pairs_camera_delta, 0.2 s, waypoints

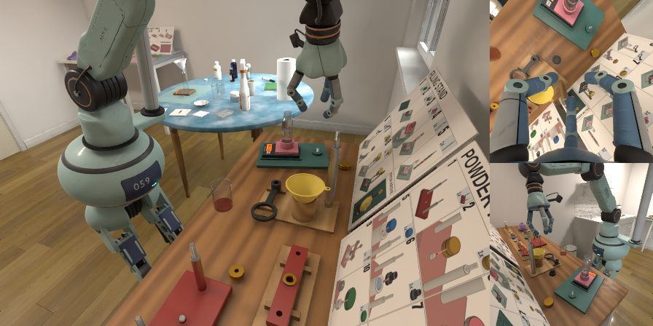R 163 -129 602, 16 65 74, 99 -5 -16, 47, tips 0 -32 146, 27 16 147, -27 16 147. Base. Camera 463, -6 -85 -53

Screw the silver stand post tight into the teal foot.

position x=+21 y=+29 z=-29 rotation rx=-9.7 ry=-11.6 rz=-6.3 grip=-1 thumb thumb_x=+0 thumb_y=+0 thumb_z=+1 index index_x=+0 index_y=-1 index_z=+0 middle middle_x=+0 middle_y=+0 middle_z=+0 | base forward=+0 left=+0 turn_left=+0.0
